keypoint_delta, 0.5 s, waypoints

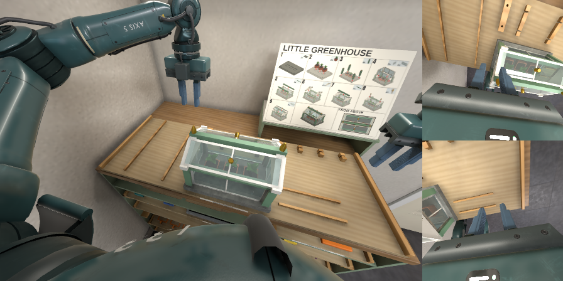R 419 285 216, 0 100 0, 96 0 -27, 32. L -63 229 408, -2 100 -7, 96 0 -28, 30. Base. Camera 490, 0 70 72, 100 0 0

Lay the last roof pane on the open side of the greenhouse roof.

R500500500 L487496501501500505501499505 B500500500
